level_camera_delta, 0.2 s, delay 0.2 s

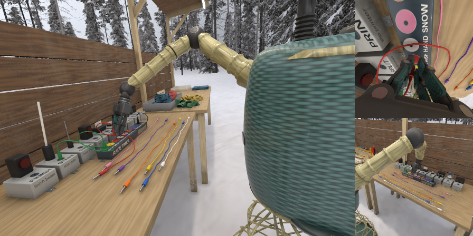R -345 276 883, -27 88 -38, 81 -1 -58, 12. Base. Camera 368, -2 26 97, 100 9 0

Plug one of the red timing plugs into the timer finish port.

R500504499500500500488 B500500500
